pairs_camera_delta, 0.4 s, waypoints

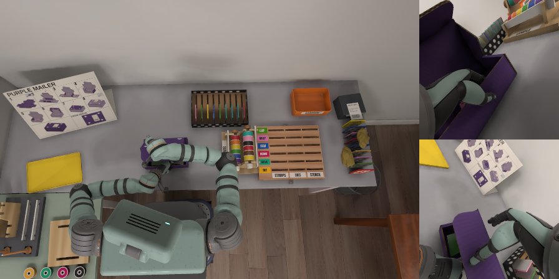R -254 45 1248, 3 41 91, -55 -76 36, 79, tips 13 -8 104, 18 83 106, 4 86 105. L -195 144 1385, 20 19 96, -35 93 -11, 0, tips 13 -40 103, 19 -53 104, 5 -47 104. Base. Camera 2206, -1 -27 -96

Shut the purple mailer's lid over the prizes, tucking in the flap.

R: position x=-1 y=+0 z=+1 rotation rx=+0.0 ry=-0.1 rz=+0.0 grip=+1 thumb thumb_x=+1 thumb_y=+0 thumb_z=+0 index index_x=+0 index_y=+3 index_z=-1 middle middle_x=+0 middle_y=+0 middle_z=+0 | L: position x=+0 y=+0 z=+1 rotation rx=-0.1 ry=-0.1 rz=+0.1 thumb thumb_x=-6 thumb_y=-25 thumb_z=-15 index index_x=-2 index_y=+12 index_z=-5 middle middle_x=-1 middle_y=+15 middle_z=-9 | base forward=+0 left=+0 turn_left=+0.0
